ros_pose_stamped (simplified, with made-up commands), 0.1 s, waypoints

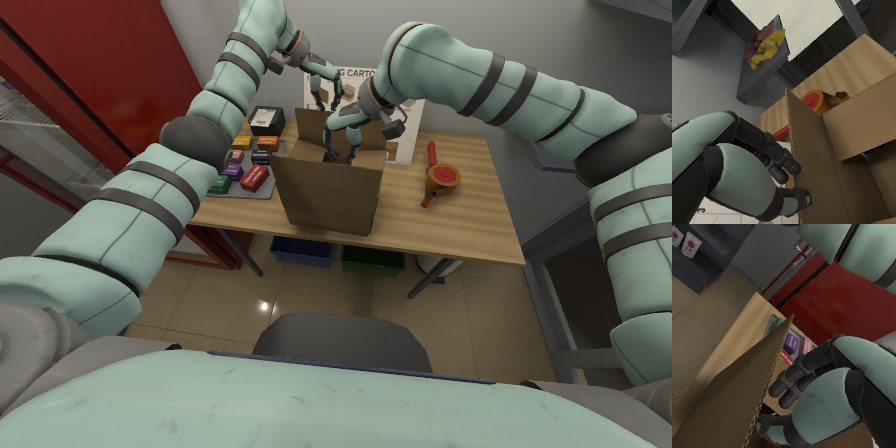R 443 28 306, 1 0 -100, 27 96 0, 17, tips 13 24 104, 18 53 105, 3 53 106. L 622 75 305, 0 -6 -100, -25 97 -6, 14, tips 13 -26 105, 18 -51 106, 3 -54 105. Base. Camera 81 5 617, 53 5 -84, 9 -100 0
right_pose: {position: {x: 0.4429, y: 0.0284, z: 0.3056}, orientation: {x: 0.135, y: 0.991, z: 0.001, w: 0.003}}
right_gripper: {position: 0.0168}
right_thumb: {thumb_x: 0.0131, thumb_y: 0.0236, thumb_z: 0.1044}
right_index: {index_x: 0.0175, index_y: 0.0532, index_z: 0.1053}
right_middle: {middle_x: 0.0034, middle_y: 0.0527, middle_z: 0.1056}
left_pose: {position: {x: 0.6221, y: 0.0754, z: 0.3050}, orientation: {x: 0.124, y: -0.992, z: 0.029, w: 0.004}}
left_gripper: {position: 0.0138}
left_thumb: {thumb_x: 0.0128, thumb_y: -0.0260, thumb_z: 0.1050}
left_index: {index_x: 0.0177, index_y: -0.0512, index_z: 0.1059}
left_middle: {middle_x: 0.0031, middle_y: -0.0537, middle_z: 0.1054}
base: {forward: 0.0000, left: 0.0000, turn_left: 0.000}

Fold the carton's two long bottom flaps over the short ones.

right_pose: {position: {x: 0.4113, y: 0.0456, z: 0.2956}, orientation: {x: 0.133, y: 0.991, z: 0.001, w: 0.000}}
right_gripper: {position: 0.0088}
right_thumb: {thumb_x: 0.0131, thumb_y: 0.0276, thumb_z: 0.1044}
right_index: {index_x: 0.0175, index_y: 0.0482, index_z: 0.1053}
right_middle: {middle_x: 0.0034, middle_y: 0.0467, middle_z: 0.1056}
left_pose: {position: {x: 0.6537, y: 0.0582, z: 0.2950}, orientation: {x: 0.189, y: -0.980, z: 0.056, w: -0.012}}
left_gripper: {position: 0.0036}
left_thumb: {thumb_x: 0.0127, thumb_y: -0.0320, thumb_z: 0.1050}
left_index: {index_x: 0.0177, index_y: -0.0442, index_z: 0.1059}
left_middle: {middle_x: 0.0031, middle_y: -0.0487, middle_z: 0.1054}
base: {forward: -0.0004, left: -0.0010, turn_left: 0.001}
